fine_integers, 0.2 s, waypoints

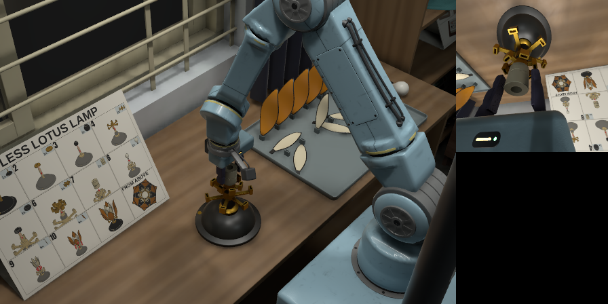R 461 67 170, 0 1 -100, 0 100 1, 45. Base. Camera -205 781 1139, 50 -54 -67, -73 -69 2
46138,6711,16958,-72,31392,98,4517,0,0,0

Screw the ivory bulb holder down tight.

45144,6456,16958,-7268,30554,104,4516,0,0,0
